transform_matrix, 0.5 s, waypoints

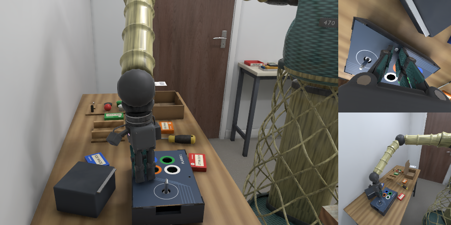R 814 -236 82, -6 3 -100, -49 -87 0, 18. Base. Camera 1232 181 495, -72 -58 -38, -64 77 3
matrix: 0.871 -0.487 -0.061 0.814 -0.486 -0.873 0.032 -0.236 -0.068 0.002 -0.998 0.082; gripper: 0.018
base: 0.000 0.000 0.000

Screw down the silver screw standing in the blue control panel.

matrix: 0.844 -0.533 -0.065 0.815 -0.532 -0.846 0.038 -0.235 -0.075 0.003 -0.997 0.079; gripper: 0.008
